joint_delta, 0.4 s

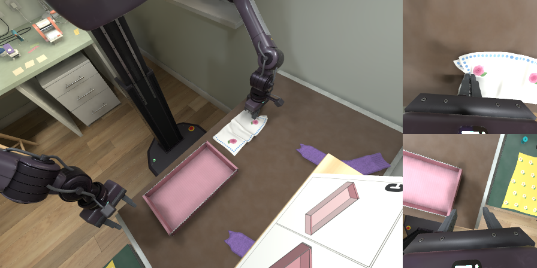R joints 47 71 -93 98 -32 -22 84, 405 -366 146, 26 0 -97, 34 -94 9, 61. L joints 23 35 -53 61 -51 -33 86, 415 269 25, 0 -3 -100, 1 -100 3, 2. Torso joints 935. Base. Camera 696 -196 736, -46 28 -84, 68 72 -14

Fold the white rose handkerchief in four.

R500500500500501500500500 L507551502573449545556498 B500500500
